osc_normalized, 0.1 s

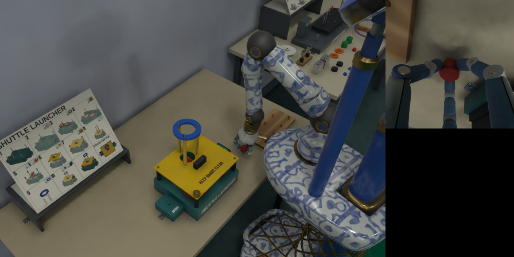R 356 56 779, 18 -9 -98, -8 99 -10, 27, tips 0 -21 146, 18 10 146, -20 12 146. Base. Camera -394 951 2022, 56 -44 -70, -62 -78 0

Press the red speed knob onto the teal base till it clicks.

[0.000, -0.001, 0.142, 0.010, 0.009, -0.038, 0.84, 0.000, 0.011, -0.005, -0.005, -0.002, -0.007, 0.006, -0.006, -0.008, 0.000, 0.000, 0.000]
